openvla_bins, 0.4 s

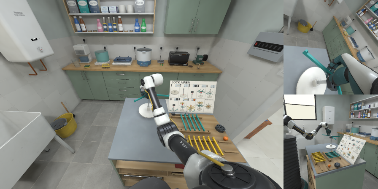R 25 9 777, 9 72 68, -67 -47 58, 4, tips 15 38 124, 24 56 125, 6 57 126, -10 42 57, -22 41 52. Base. Camera 692, 0 -80 -60

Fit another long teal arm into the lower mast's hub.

128 129 129 133 129 129 0 128 127 129 128 128 128 128 128 128 128 128 128 128 128 128 128 128 128
